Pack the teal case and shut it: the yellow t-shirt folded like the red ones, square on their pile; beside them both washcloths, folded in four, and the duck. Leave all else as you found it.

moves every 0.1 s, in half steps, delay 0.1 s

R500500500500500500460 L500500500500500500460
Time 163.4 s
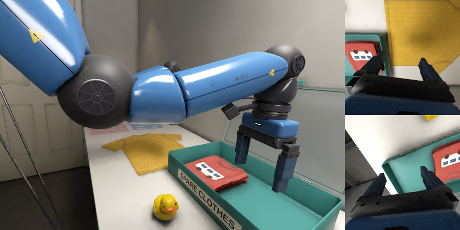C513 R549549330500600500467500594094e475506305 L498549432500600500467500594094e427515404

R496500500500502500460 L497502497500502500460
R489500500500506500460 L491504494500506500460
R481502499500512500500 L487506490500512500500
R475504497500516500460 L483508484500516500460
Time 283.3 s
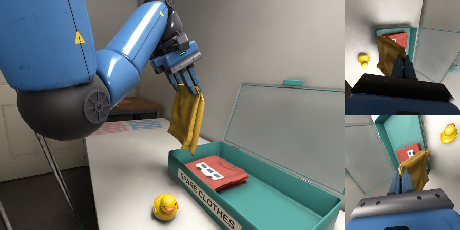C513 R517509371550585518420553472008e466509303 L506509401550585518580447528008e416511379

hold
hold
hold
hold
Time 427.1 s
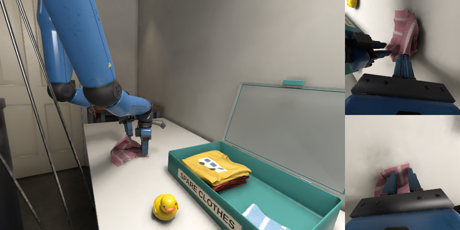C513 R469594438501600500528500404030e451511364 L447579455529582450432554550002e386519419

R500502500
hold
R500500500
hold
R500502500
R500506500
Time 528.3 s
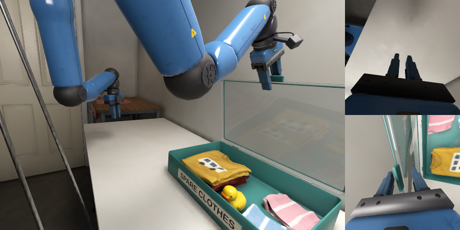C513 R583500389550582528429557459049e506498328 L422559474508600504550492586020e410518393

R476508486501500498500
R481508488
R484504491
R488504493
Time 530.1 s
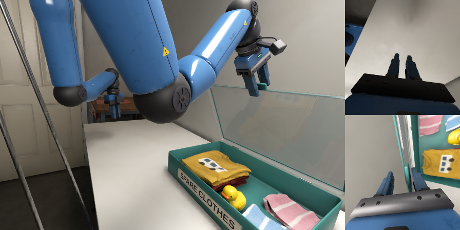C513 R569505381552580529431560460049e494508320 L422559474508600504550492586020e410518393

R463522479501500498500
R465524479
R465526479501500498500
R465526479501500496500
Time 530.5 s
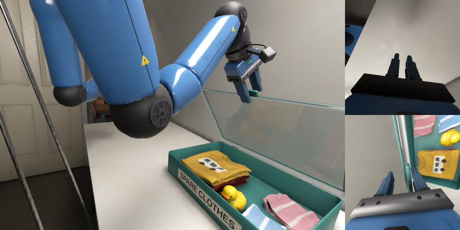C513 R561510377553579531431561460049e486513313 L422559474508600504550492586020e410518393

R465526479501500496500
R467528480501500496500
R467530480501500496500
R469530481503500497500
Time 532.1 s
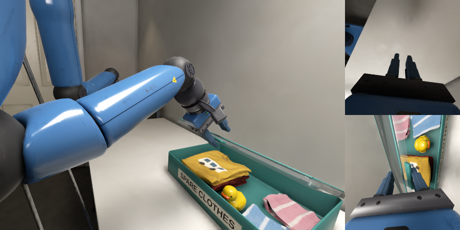C513 R536541362560572535438570464049e456518278 L422559474508600504550492586020e410518393

R482544491
R484544491501500498500
R488540493
R490536494503500499500
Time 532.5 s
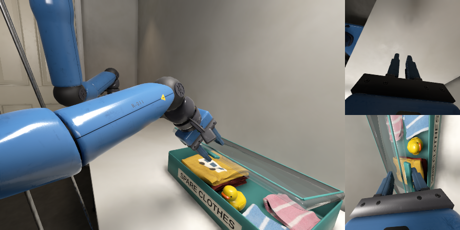C513 R532551360562570535439571465049e452517272 L422559474508600505550492586020e410518393

R491530494
R493526495501500498500
R494522498
R496518499501500498500
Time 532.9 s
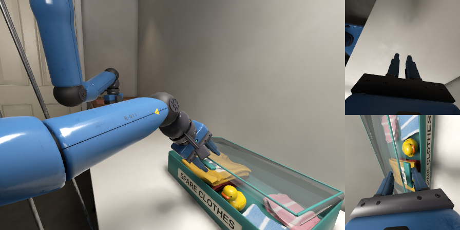C513 R530558359563569536440572466049e451516270 L422559474508600504550492586020e410518393

R498512499
R498506499
hold
hold
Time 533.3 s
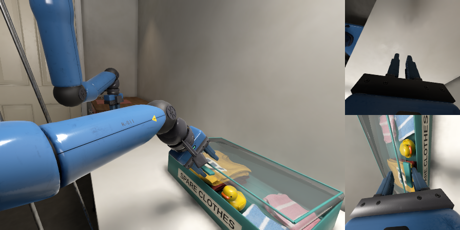C513 R530561358563568536441573466049e451516269 L422559474508600505550492586020e410518393

hold
hold
hold
R501498503
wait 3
R500502500
R498506499
R498510499
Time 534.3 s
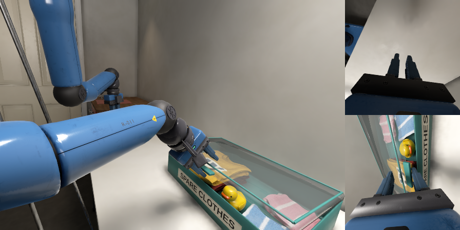C513 R530562358563568536441573466049e451516269 L422559474508600505550492586020e410518393

R498512499
R498514499
R496516499501500498500
R498516499
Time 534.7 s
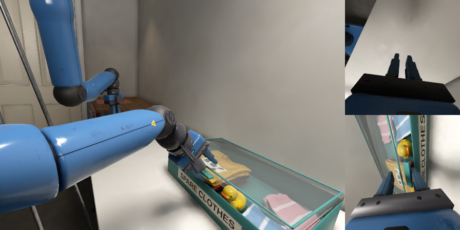C513 R529565358563568536441573466049e451516269 L422559474508600505550492586020e410518393

R499518497
R499516497
R498518499
R498518499501500498500
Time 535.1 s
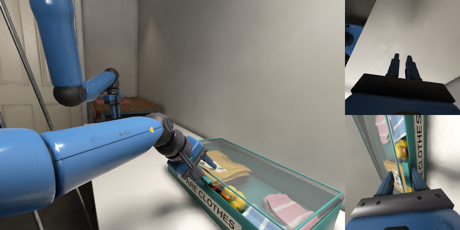C513 R529568358564568537441574466049e451516269 L422559474508600504550492586020e410518393

R498514499
R499510497
R500506500
R500504500
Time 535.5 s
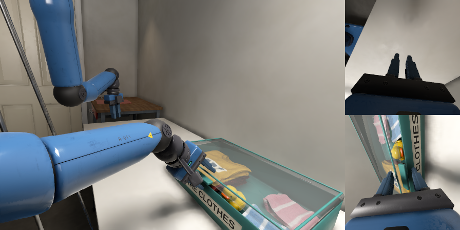C513 R529571358565567537442574466049e451516268 L422559474508600504550492586020e410518393

hold
hold
R501504498
R501506498
R500508500
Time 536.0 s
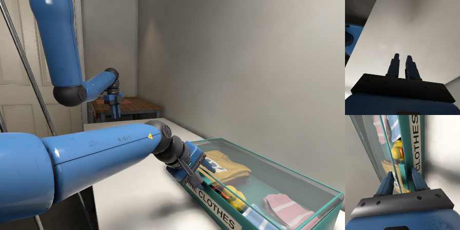C513 R529572358565566537443575467049e451516269 L422559474508600504550492586020e410518393

R500510500
R501512498
R501514498
R501514498
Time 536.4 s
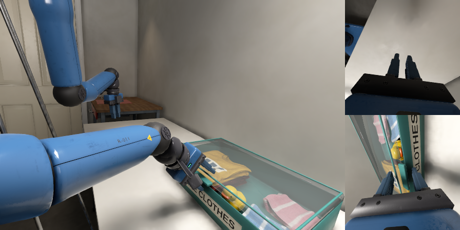C513 R529572358565566538443575467050e451516269 L422559474508600505550492586020e410518393

R501516498
R501518498
R501518498
R501516498
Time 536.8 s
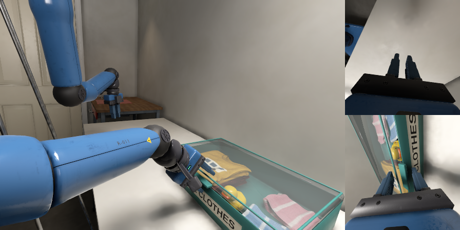C513 R529574358565566538443576467050e451516269 L422559474508600505550492586020e410518393

R501516498
R501516498
R501518498
R501520498
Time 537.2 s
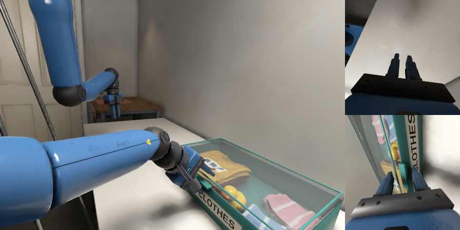C513 R529575358566565538444576467050e452516269 L422559474508600505550492586020e410518393

R502502501499500502500
R502502501499500504500
R502502501
hold
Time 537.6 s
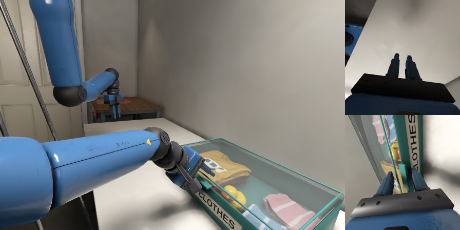C513 R529574358566565538444576467049e451516269 L422559474508600504550492586020e410518393

hold
hold
R498502499499500504500
R499500497
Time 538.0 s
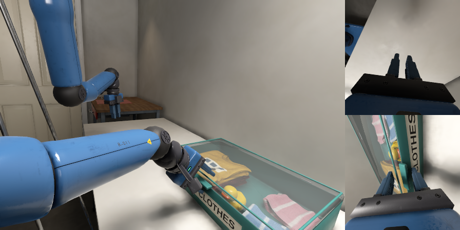C513 R529574358565566538443576467049e451516269 L422559474508600505550492586020e410518393

R501496498
R500492500
R500490500
R500492500
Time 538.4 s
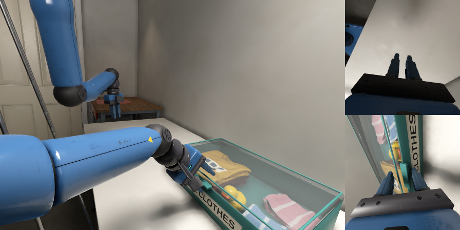C513 R529573358564567538442575467049e451516269 L422559474508600504550492586020e410518393

R500494500
hold
R500496500
R500496500
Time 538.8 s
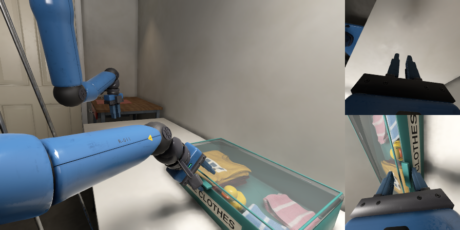C513 R529572358564567538442575467049e451516269 L422559474508600505550492586020e410518393

R500496500
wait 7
R500498500
hold
R500496500
hold
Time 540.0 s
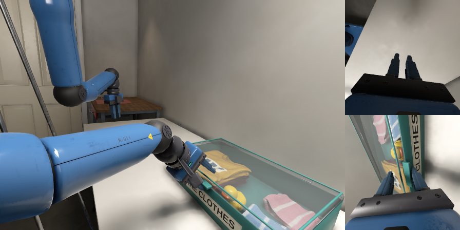C513 R529571358564567537442574467049e451516268 L422559474508600504550492586020e410518393

R500496500
R500496500500500500500
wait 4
R498498499
R496500499499500502500
R491502494
R488502493499500502500
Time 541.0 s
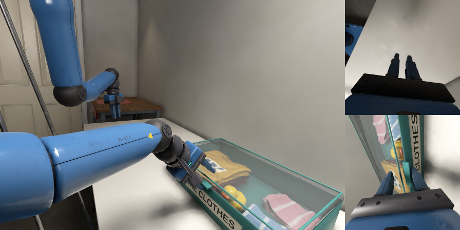C513 R528571358564567537442574466049e451516268 L422559474508600505550492586020e410518393

R485502490496500505500
R481500488494500509500
R478498485494500510500
R476494484494502510500
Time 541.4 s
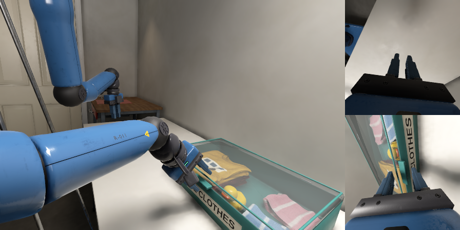C513 R525571355561571535439570464049e451515266 L422559474508600504550492586020e410518393

R477490482495504513500
R479488483496504516500
R480486481495506517500
R480482479494508519500
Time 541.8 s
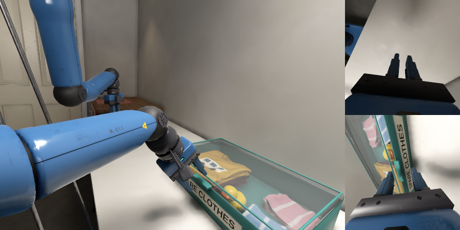C513 R520569352554578531431562463049e449514264 L422559474508600504550492586020e410518393

R482478480495510522500
R483476478495510522500
R484476476494510521500
R484478474494512521500
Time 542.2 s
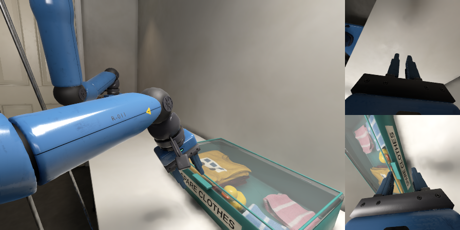C513 R516564347543587524419549467049e448514265 L422559474508600504550492586020e410518393

R485480472496512520500
R487482469494514519500
R487484467494514519500
R490484466494514519500
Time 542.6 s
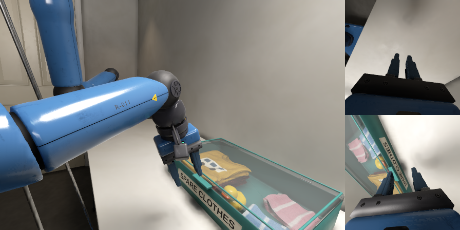C513 R512560340531594517410534474049e447514266 L422559474508600504550492586020e410518393

R493486465495514517500
R496488468495512513500
R495492474496510511500
R497494481497506507500
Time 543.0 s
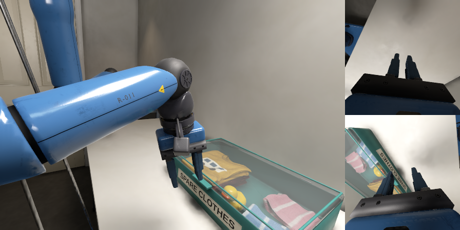C513 R511557333521597511404522482049e445515269 L422559474508600504550492586020e410518393

R497496490499502504500
hold
R500500500
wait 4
R500502500
hold
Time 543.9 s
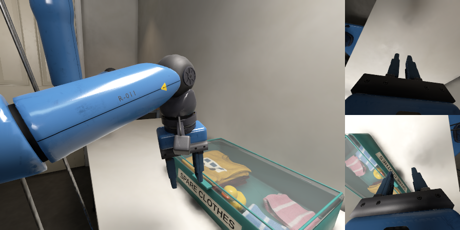C513 R510556331518598510403520483049e444515270 L422559474508600504550492586020e410518393

hold
hold
hold
hold
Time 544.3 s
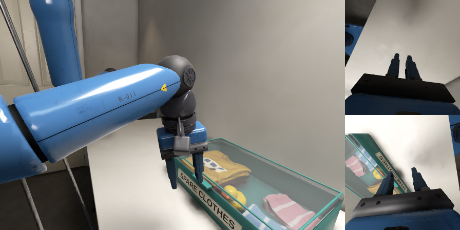C513 R510557331518598510403520483049e444515270 L422559474508600504550492586020e410518393

hold
hold
hold
hold
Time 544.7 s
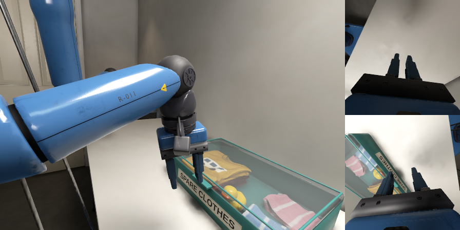C513 R510557331518598510403520483049e444515270 L422559474508600504550492586020e410518393

done
